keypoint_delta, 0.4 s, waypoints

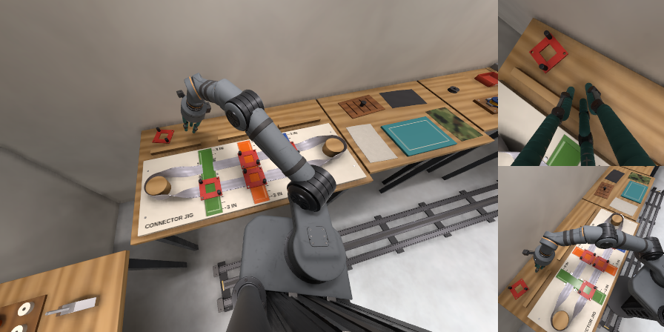R -298 620 599, -39 89 21, 8 -20 98, 28. Base. Camera 672, 0 86 52, 100 0 0

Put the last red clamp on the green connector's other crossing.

R496501498501500500501500500 B471580499
